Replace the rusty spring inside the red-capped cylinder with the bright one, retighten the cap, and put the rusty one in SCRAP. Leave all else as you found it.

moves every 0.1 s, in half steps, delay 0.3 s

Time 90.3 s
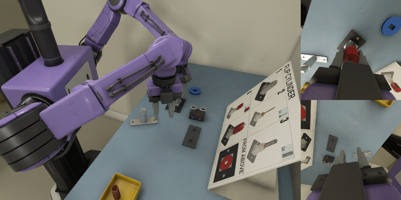C539 R502608358500600500401500485038e443560298 L521632416500600500600500508043e463543467

L500500500500626500500e532536550
L500500500500636500500
L500500500500638500500e533546548
L498500499500638500500
L498500499500640500500e531550542
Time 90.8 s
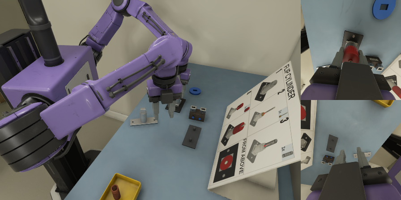C539 R502608358500600500401500485038e443560298 L521632416500600500589500455043e466547473

L498500499500640500500
L498500499500640500500e527550534
L497500500500640500500
L499500502500640500500e522550527
L499500502500640500500
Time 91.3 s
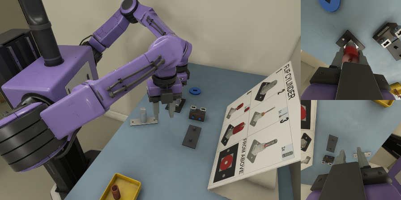C539 R502608358500600500401500485038e443560298 L521632416500600500505500400043e473556482

L499500502500638500500e520550520
L499500502500638500500
L499500502500640500500e519550515
L499500502500640500500
L499500502500640500500e515546509
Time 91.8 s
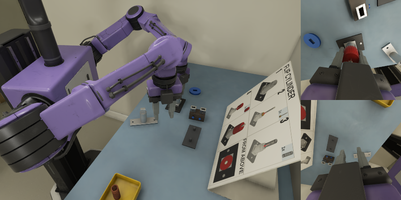C539 R502608358500600500401500485038e443560298 L521632416500600500416500446043e478567488

L499500502500640500500
L499500502500640500500e514548505
L500500500500640500500
L500500500500638500500e512550504
L500500500500640500500
